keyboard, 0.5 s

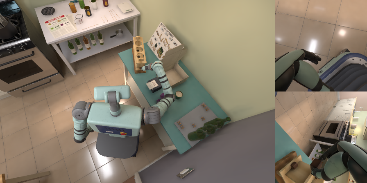R 111 1009 732, 3 75 67, -98 15 -12, 10, tips 12 24 104, 13 55 105, 5 38 53. L -368 1568 266, 78 62 6, 62 -78 -8, 81, tips 13 10 103, 18 -89 104, 3 -90 105. Base. Camera 2036, 4 90 43, 100 -4 0

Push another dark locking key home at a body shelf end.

R> a61 f11 w58 x10 L> a1
